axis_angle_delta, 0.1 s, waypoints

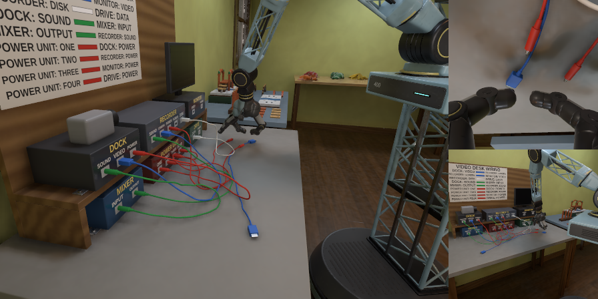R 585 -295 49, -16 -29 -94, 88 -48 0, 17, tips 0 -22 157, 30 123 158, 0 19 159, -30 123 158. Camera 847 884 421, -12 -93 -35, -99 12 2

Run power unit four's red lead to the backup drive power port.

position: 2.5 -0.5 -0.4; rotation: 0.65 0.69 -0.31 1.0; gripper: 2.1; thumb: 0.0 0.0 0.0; index: 0.0 0.2 -0.2; middle: 0.0 0.2 0.1; ring: 0.0 0.1 -0.1
